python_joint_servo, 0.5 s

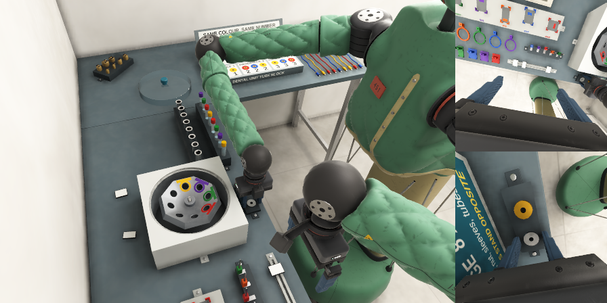R joints 77 30 -98 121 -108 83 3, 562 21 23, 0 0 -100, -100 -1 0, 44. L joints 108 71 -94 123 102 -98 52, 609 377 350, 0 0 -100, 0 -100 0, 110. Torso joints 691. Base. Camera 853 607 947, -23 -65 -73, -95 31 2
right.servo_j([1.341, 0.518, -1.716, 2.111, -1.888, 1.451, 0.050])
right.gripper.move(0.044)
left.servo_j([1.891, 1.244, -1.634, 2.147, 1.783, -1.712, 0.916])
left.gripper.move(0.110)
torso.move(0.691)
base.move(0.000, 0.000, 0.000)

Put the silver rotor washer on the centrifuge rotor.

right.servo_j([1.342, 0.518, -1.716, 2.110, -1.884, 1.452, 0.048])
right.gripper.move(0.001)
